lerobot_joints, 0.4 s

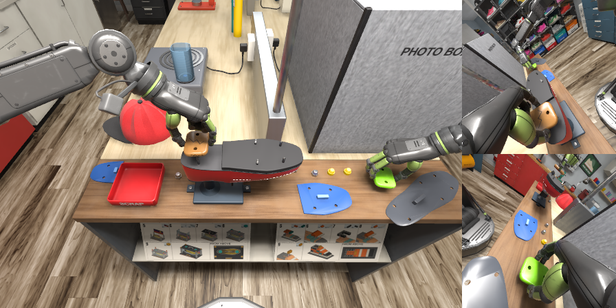R joints 69 68 -85 64 130 -72 -93, 463 -433 864, 1 4 -100, 23 97 4, 49, tips 14 13 124, 24 77 125, 6 77 125, -10 42 56, -22 42 51. L joints 89 44 -83 101 113 -64 -36, 444 76 1026, -1 -4 -100, -1 100 -4, 31, tips 15 -16 124, 16 -80 126, 6 -45 63, -10 -43 56, -22 -41 51. Torso joints 429. Base. Head 0 50. Camera 100 -2 1393, 64 0 -77, 0 -100 0
{"right_j1.pos": 68.9, "right_j2.pos": 67.5, "right_j3.pos": -84.5, "right_j4.pos": 63.9, "right_j5.pos": 129.9, "right_j6.pos": -71.7, "right_j7.pos": -93.3, "right_grip.pos": 51, "right_thumb_x.pos": 14.4, "right_thumb_y.pos": 13.1, "right_thumb_z.pos": 124.3, "right_index_x.pos": 23.9, "right_index_y.pos": 76.7, "right_index_z.pos": 125.0, "right_middle_x.pos": 6.3, "right_middle_y.pos": 77.3, "right_middle_z.pos": 125.2, "right_ring_x.pos": -10.3, "right_ring_y.pos": 41.8, "right_ring_z.pos": 56.2, "right_little_x.pos": -21.8, "right_little_y.pos": 41.7, "right_little_z.pos": 51.3, "left_j1.pos": 88.7, "left_j2.pos": 43.7, "left_j3.pos": -82.6, "left_j4.pos": 100.9, "left_j5.pos": 112.9, "left_j6.pos": -63.8, "left_j7.pos": -36.1, "left_grip.pos": 33, "left_thumb_x.pos": 14.9, "left_thumb_y.pos": -16.1, "left_thumb_z.pos": 124.3, "left_index_x.pos": 15.7, "left_index_y.pos": -79.5, "left_index_z.pos": 125.7, "left_middle_x.pos": 6.5, "left_middle_y.pos": -45.2, "left_middle_z.pos": 62.5, "left_ring_x.pos": -10.0, "left_ring_y.pos": -43.1, "left_ring_z.pos": 55.7, "left_little_x.pos": -21.9, "left_little_y.pos": -41.4, "left_little_z.pos": 50.8, "t1.pos": 428.7, "forward.pos": 0.0, "left.pos": 0.0, "turn_left.pos": 0.0, "pan.pos": 0.0, "tilt.pos": 50.0}

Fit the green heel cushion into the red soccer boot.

{"right_j1.pos": 69.7, "right_j2.pos": 68.3, "right_j3.pos": -84.4, "right_j4.pos": 66.9, "right_j5.pos": 129.1, "right_j6.pos": -71.0, "right_j7.pos": -90.8, "right_grip.pos": 36, "right_thumb_x.pos": 15.4, "right_thumb_y.pos": 24.4, "right_thumb_z.pos": 123.0, "right_index_x.pos": 23.5, "right_index_y.pos": 71.1, "right_index_z.pos": 124.4, "right_middle_x.pos": 6.1, "right_middle_y.pos": 71.6, "right_middle_z.pos": 124.1, "right_ring_x.pos": -10.2, "right_ring_y.pos": 43.3, "right_ring_z.pos": 55.5, "right_little_x.pos": -21.6, "right_little_y.pos": 41.7, "right_little_z.pos": 50.5, "left_j1.pos": 88.9, "left_j2.pos": 46.1, "left_j3.pos": -82.4, "left_j4.pos": 102.3, "left_j5.pos": 112.5, "left_j6.pos": -63.6, "left_j7.pos": -34.5, "left_grip.pos": 17, "left_thumb_x.pos": 15.7, "left_thumb_y.pos": -27.1, "left_thumb_z.pos": 123.0, "left_index_x.pos": 16.5, "left_index_y.pos": -68.3, "left_index_z.pos": 124.7, "left_middle_x.pos": 6.5, "left_middle_y.pos": -44.5, "left_middle_z.pos": 63.1, "left_ring_x.pos": -10.1, "left_ring_y.pos": -43.4, "left_ring_z.pos": 55.6, "left_little_x.pos": -21.1, "left_little_y.pos": -40.6, "left_little_z.pos": 51.5, "t1.pos": 428.7, "forward.pos": 0.1, "left.pos": 0.1, "turn_left.pos": 0.0, "pan.pos": 0.0, "tilt.pos": 50.0}
